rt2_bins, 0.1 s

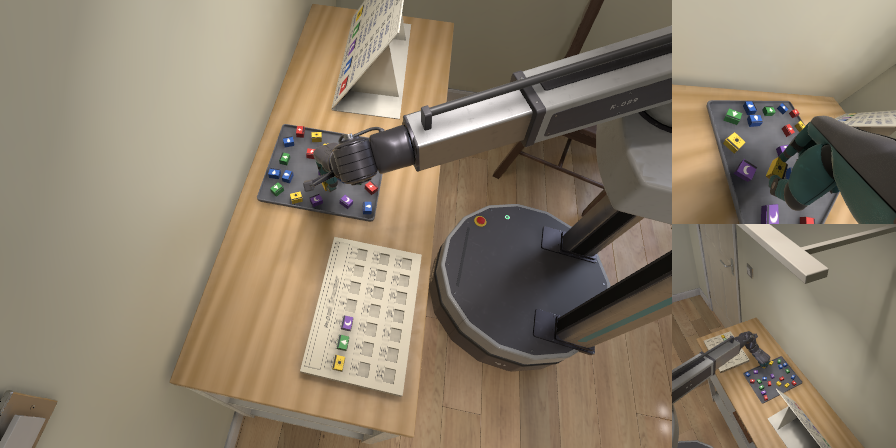R 681 253 69, -1 -1 -100, 64 -77 0, 4, tips 15 29 122, 16 65 123, 7 32 73, -8 28 67, -17 30 58. Base. Camera 496 779 855, 14 -47 -87, -95 -31 1

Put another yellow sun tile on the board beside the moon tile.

0 125 133 129 127 128 143 255 128 128 128 128 128 128 128 128 128 128 128 128 128 128 128 128 128 128
